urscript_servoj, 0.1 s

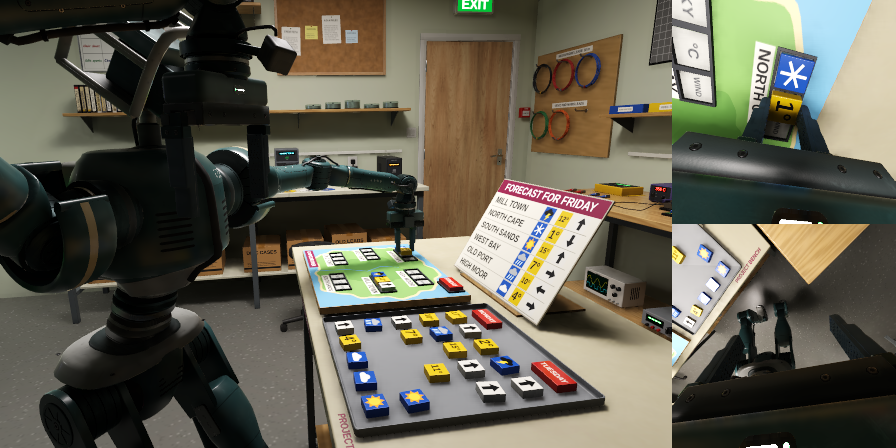R joints 152 45 -118 104 -46 100 -128, 358 -213 366, 0 0 -100, 0 -100 0, 110. L joints 97 87 -111 48 -80 79 -97, 304 742 47, 1 0 -100, 84 54 1, 35. Torso joints 393. Base. Camera 648 -583 433, -40 89 -22, 92 40 -2
servoj([2.6609, 0.7835, -2.0662, 1.8147, -0.7957, 1.7412, -2.2363]) # right
rq_move(0) # right
servoj([1.6919, 1.5099, -1.9401, 0.8315, -1.3903, 1.3873, -1.6908]) # left
rq_move(174) # left
set_torso([0.393])
set_base([0.000, 0.000, 0.0000])

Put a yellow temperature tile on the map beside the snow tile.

servoj([1.6731, 1.5053, -1.9477, 0.8303, -1.3723, 1.3676, -1.6921]) # left
rq_move(193) # left
